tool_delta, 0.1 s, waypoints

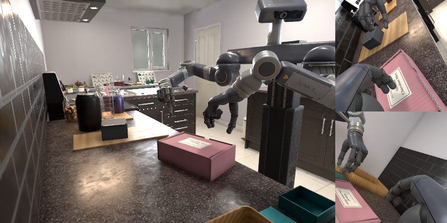R 10 183 891, 5 73 -68, -1 -68 -73, 53, tips 15 13 124, 24 81 126, 6 81 125, -10 40 66, -22 39 59. L 168 204 669, -13 99 -1, 70 8 -71, 53, tips 15 -13 124, 24 -80 125, 6 -81 125, -10 -40 66, -21 -39 60. Base. Camera 350, 0 22 98, 100 2 0

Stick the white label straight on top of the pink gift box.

R499498500500501500499t500500500i500500500m500500500r500499499l500500499 L509523491504498501499t500500500i500500500m500500500r500500499l500500499 B500500499
